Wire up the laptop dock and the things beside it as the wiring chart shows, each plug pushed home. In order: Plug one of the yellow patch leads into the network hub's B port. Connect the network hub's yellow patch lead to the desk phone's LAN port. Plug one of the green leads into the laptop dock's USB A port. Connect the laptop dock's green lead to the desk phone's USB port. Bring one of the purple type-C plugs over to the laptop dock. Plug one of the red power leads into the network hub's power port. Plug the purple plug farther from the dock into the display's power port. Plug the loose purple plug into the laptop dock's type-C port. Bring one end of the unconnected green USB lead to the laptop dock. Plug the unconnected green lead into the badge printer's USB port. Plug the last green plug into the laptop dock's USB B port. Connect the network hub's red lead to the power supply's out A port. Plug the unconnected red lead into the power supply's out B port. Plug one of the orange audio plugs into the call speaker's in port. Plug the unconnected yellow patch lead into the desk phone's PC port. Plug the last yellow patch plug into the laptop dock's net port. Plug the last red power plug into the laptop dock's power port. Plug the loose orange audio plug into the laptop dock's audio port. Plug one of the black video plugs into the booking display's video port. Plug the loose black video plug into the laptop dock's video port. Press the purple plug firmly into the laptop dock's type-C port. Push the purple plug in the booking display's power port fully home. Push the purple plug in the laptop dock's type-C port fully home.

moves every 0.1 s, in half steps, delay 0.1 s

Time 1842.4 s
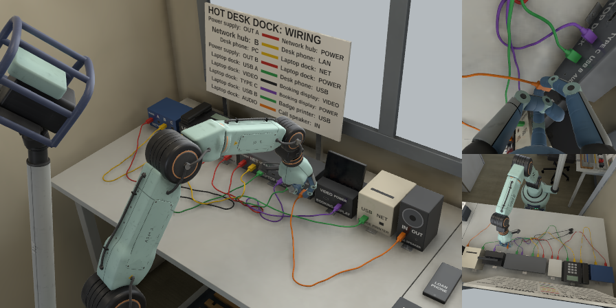C535 R531776584516597519564475573019t500529602i511505647m489506647e454692523

R483518515505504497500
R488518519503502498500
R495518519502502499500
R500516516
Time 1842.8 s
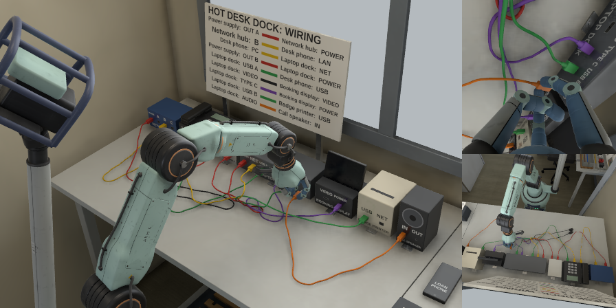C535 R528780587519596521566472570019t500529602i511505647m489506647e452691523

R502512515
R503506510
R502502503
hold
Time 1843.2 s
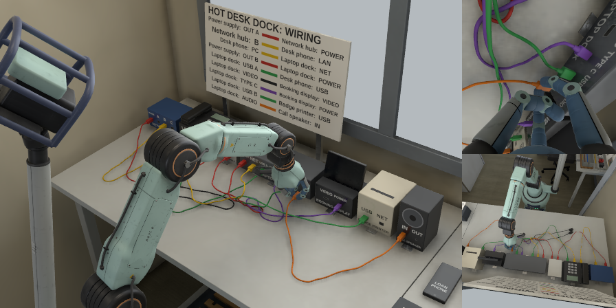C535 R528783590519596521566472569019t500528602i511505647m489506647e454693525

hold
hold
R500500500502500499500
R501500502
R504500502502500499500
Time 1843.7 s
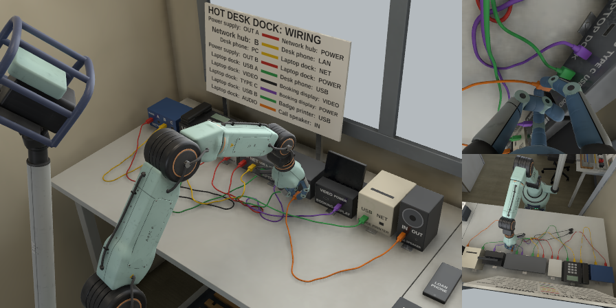C535 R528783590519596522566471569019t500529602i511505647m489506647e453693525

R504500502501500497500
R502500503502500496500
R502498503
hold
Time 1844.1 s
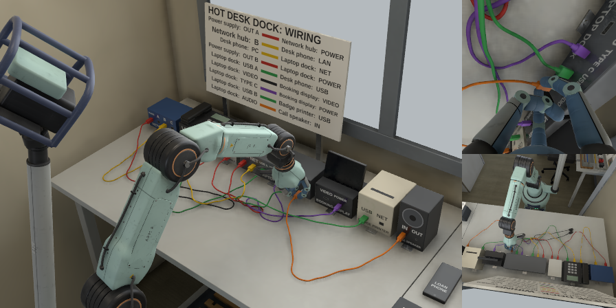C535 R529783591521595524566469568019t500528602i511505647m489506647e453693525

hold
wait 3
R501502502
hold
R501502502
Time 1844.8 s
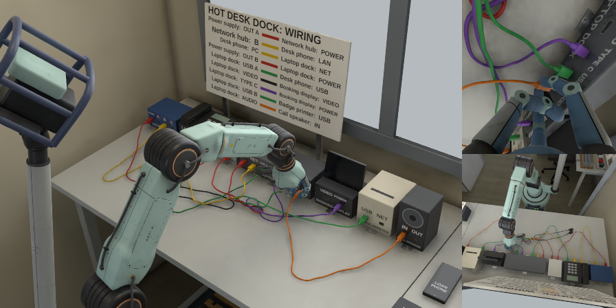C535 R529783591521595524566469568019t500529602i511505647m489506647e453693525

R502500503
hold
R501500502
R501500502
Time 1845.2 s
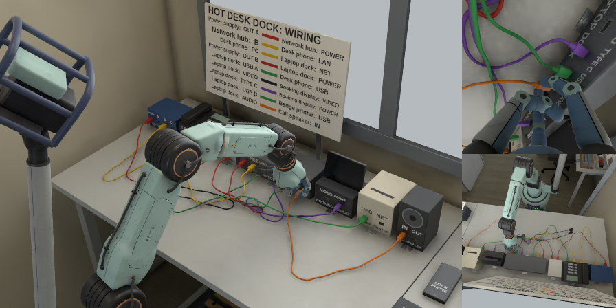C535 R530783592521595524566469569019t500528602i511505647m489506647e454693525

R502500503
R504500502
R504500502
hold
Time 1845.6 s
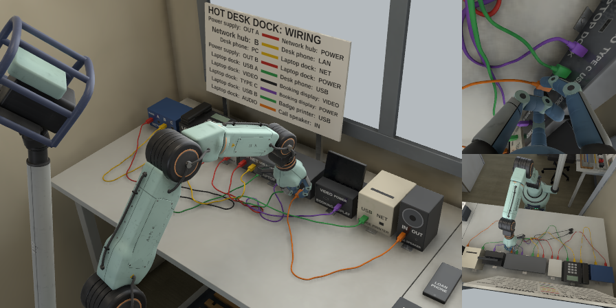C535 R530783592521595524566469568019t500529602i511505647m489506647e454693526

hold
hold
hold
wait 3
R500500500505502504500
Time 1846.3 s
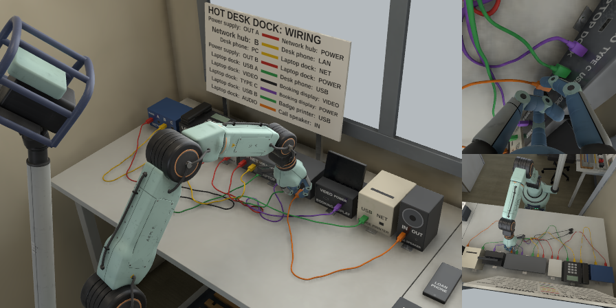C535 R530783593521595524566468568019t500528602i511504647m489506647e454694526

R502500499508502509500
R503500501509500511500
R503500501508498509500
R501500502500500500500
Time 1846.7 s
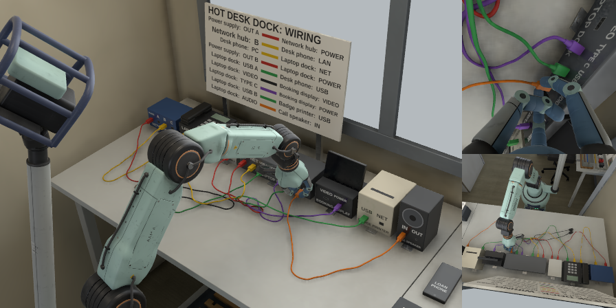C535 R530783593516595528568469566019t500529602i511504647m489506647e456694525

R500500504492500491500
R498500504489500485500
R499500503487500486500
R500500504487500486500
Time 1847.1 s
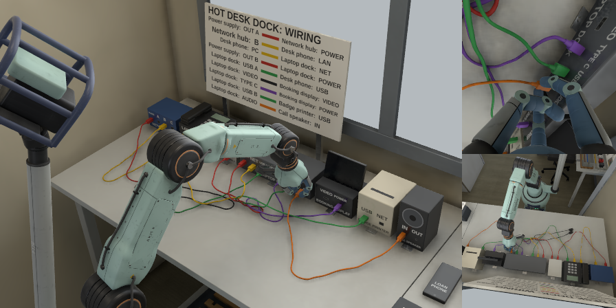C535 R530782593520595525566468568019t500528602i511504646m489505647e455694526

R500500504490500487500
R499500503498500497500
R503500501506500506500
R504500500508500509500
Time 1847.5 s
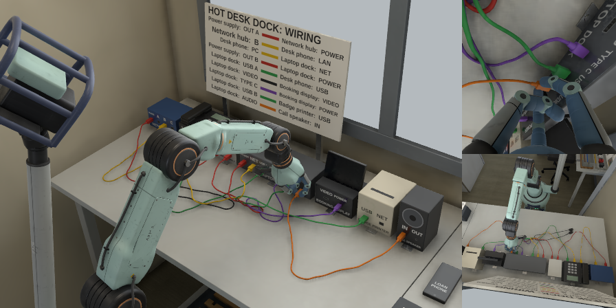C535 R530782593527595519564468570019t500529602i511504646m489505646e453693527

R503500501508500509500
hold
hold
hold
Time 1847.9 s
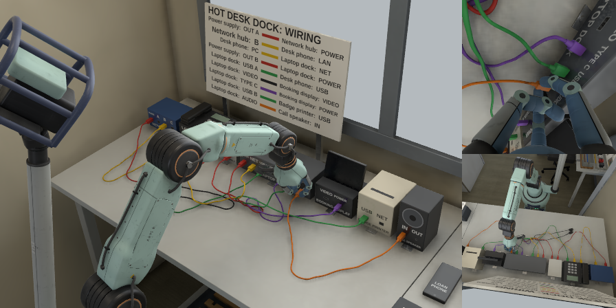C535 R531782593521595523566468568019t500529602i511504646m489505646e454694526

hold
hold
hold
R503500501506500506500
R504500500512500512500
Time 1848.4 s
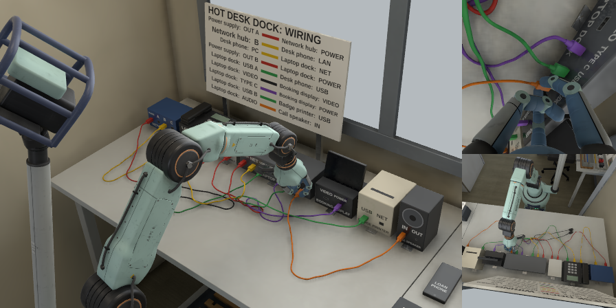C535 R530782593521595524566468568019t500529602i511504646m489505646e455694526

R503502498514500513500
R503502498511500510500
R501500502502500499500
R499500503493500488500
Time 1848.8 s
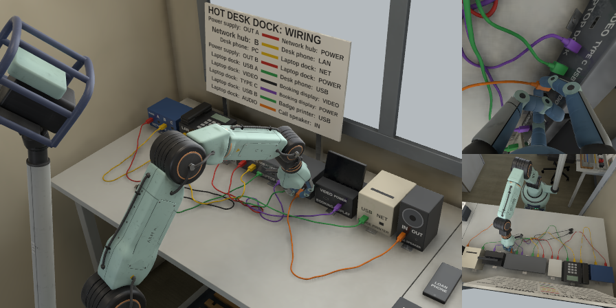C535 R531782593514594531569468565019t500529602i511503646m489505646e457694525

R498500504487500482500
R499500505483500480500
R499500505483500480500
R499500505487500482500
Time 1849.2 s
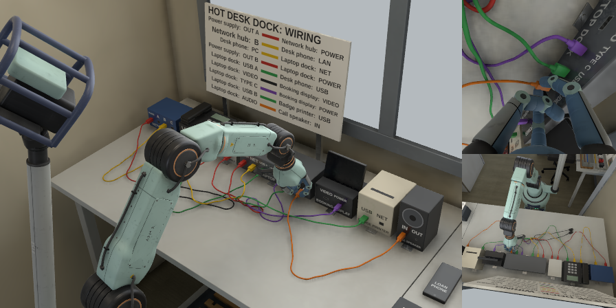C535 R531782593526594522564466569018t500528602i511503646m489505646e454693526

R501500502500500496500
R503500501511500510500
R504500500516500516500
R506500499517500518500
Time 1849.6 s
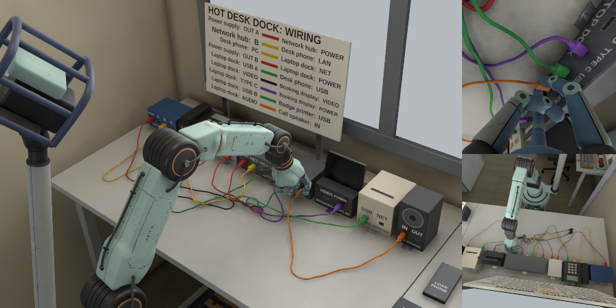C535 R531783593526594523564465568018t500529602i511503646m489505646e453693526

R504500500517500518500
R504500500515500514500
R504500502505500501500
R500500504493500488500
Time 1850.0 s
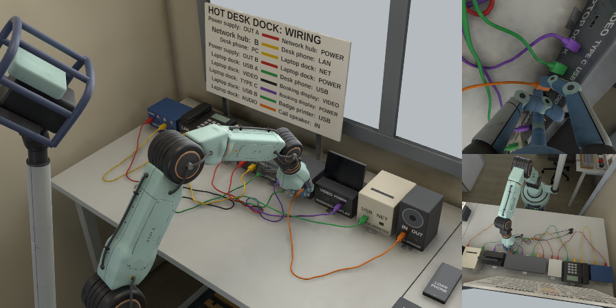C535 R531782593516593533568465564018t500528602i511503646m489505646e456693524

R499500505487500482500
R499498505484500481500
R499498505484500481500
R499500505485500483500
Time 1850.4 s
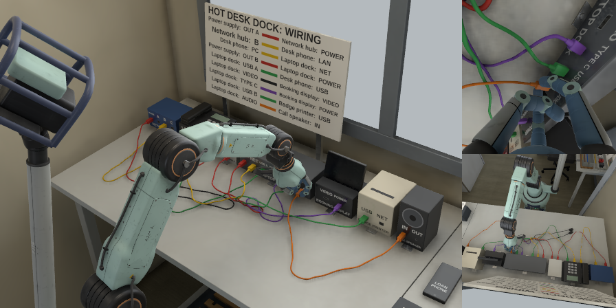C535 R531782593528593524563463568018t500529602i511503646m489504646e453693525

R500500504497500495500
R503500501508500509500
R504500500513500514500
R504502500511500510500
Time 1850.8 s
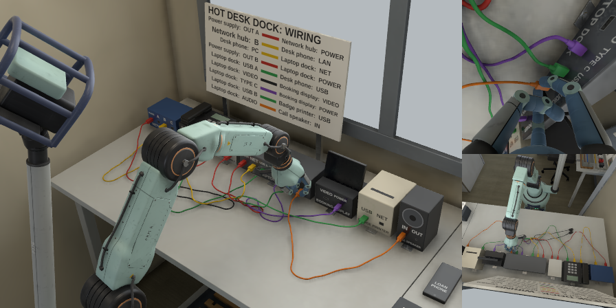C535 R531782593528593524563464568018t500529602i511503646m489504646e452692526

R503500501506500506500
hold
hold
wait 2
R503500501500496500500
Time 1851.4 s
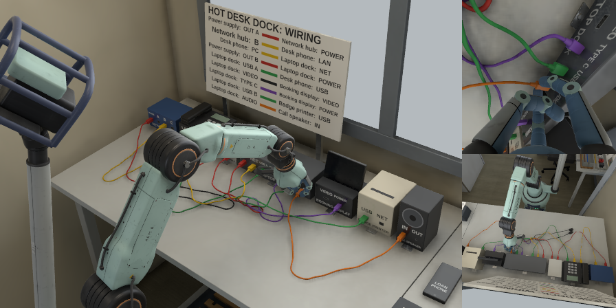C535 R531782593525593527565463567018t500529602i511503646m489504646e453693525

R503500501500494500500
R504500500500494500500
R504500500500494500500
R502500503500500500500
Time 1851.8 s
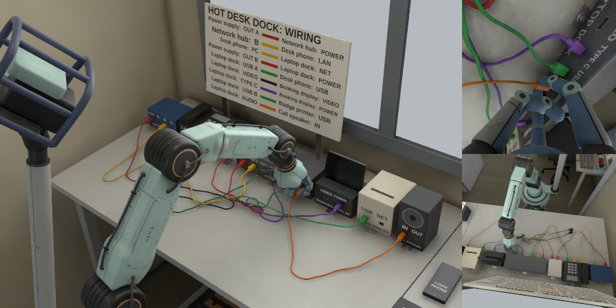C535 R531782593523593528562464569018t500529602i511503646m489504646e454693525

R500500504502506499500
R499500505502508499500
R499500505500508500500
R499500505500508500500
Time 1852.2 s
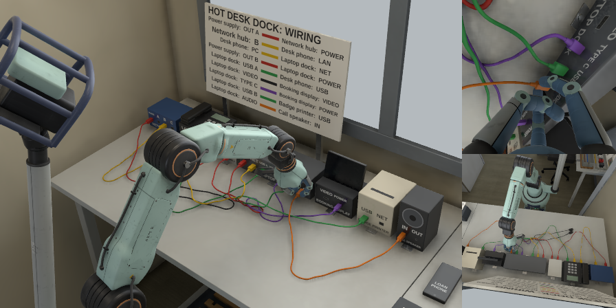C535 R531782593524593528564463567018t500528602i511503646m489504646e453693525

R500500504500508500500
R502500503500502500500
R503500501500494500500
R504500500500492500500
